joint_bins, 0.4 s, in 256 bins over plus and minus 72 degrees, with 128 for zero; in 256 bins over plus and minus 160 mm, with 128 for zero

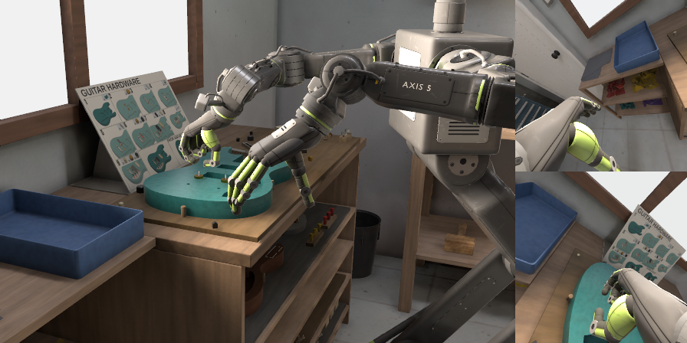R joints 85 0 -88 71 49 -101 106, 561 24 123, 0 0 -100, 79 -61 0, 14, tips 17 27 106, 17 68 108, 6 44 74, -10 41 66, -21 39 59. L joints 68 93 -62 120 72 -64 38, 419 421 184, 0 0 -100, -99 -11 0, 96, tips 15 12 123, 21 -106 124, 4 -106 125, -13 -107 122, -28 -104 102. Torso joints 371. Base. Camera 468 1281 496, -3 -96 -29, -100 3 1

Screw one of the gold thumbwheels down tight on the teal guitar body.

129 156 126 156 129 164 81 36 128 128 128 128 128 128 128 128 128 128 128 128 128 128 128 128 128 128 128 128 129 128 255 128 128 128 128 128 128 128 128 128 128 128 128 128 128 128 129 128 128 128
